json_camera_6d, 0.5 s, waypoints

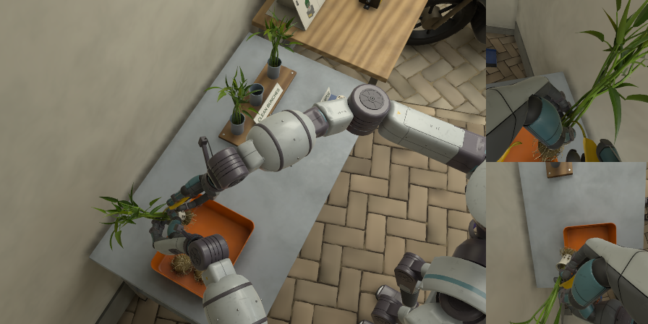R -191 115 1372, -85 45 27, 37 16 91, 24, tips 22 37 153, 30 81 154, 6 80 155. L -237 169 1441, -23 -61 76, 70 -65 -30, 20, tips 21 -35 153, 34 -74 154, 9 -77 154. Base. Camera 1598, 2 -44 -90
{"right": {"position": [-0.191, 0.115, 1.372], "rotation": [-0.368, -0.878, 0.305, 0.373, 0.161, 0.914], "gripper": 0.024, "thumb": [0.022, 0.037, 0.153], "index": [0.030, 0.081, 0.154], "middle": [0.006, 0.080, 0.155]}, "left": {"position": [-0.237, 0.169, 1.441], "rotation": [-0.675, -0.463, -0.574, 0.700, -0.647, -0.302], "gripper": 0.020, "thumb": [0.021, -0.035, 0.153], "index": [0.034, -0.074, 0.154], "middle": [0.009, -0.077, 0.154]}, "base": [0.000, 0.000, 0.000]}

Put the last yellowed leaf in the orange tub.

{"right": {"position": [-0.194, 0.116, 1.372], "rotation": [-0.367, -0.880, 0.303, 0.370, 0.161, 0.915], "gripper": 0.009, "thumb": [0.022, 0.044, 0.153], "index": [0.030, 0.074, 0.154], "middle": [0.006, 0.071, 0.155]}, "left": {"position": [-0.237, 0.168, 1.440], "rotation": [-0.675, -0.463, -0.574, 0.700, -0.647, -0.302], "gripper": 0.005, "thumb": [0.025, -0.067, 0.141], "index": [0.031, -0.058, 0.148], "middle": [0.008, -0.063, 0.148]}, "base": [0.000, 0.000, 0.000]}
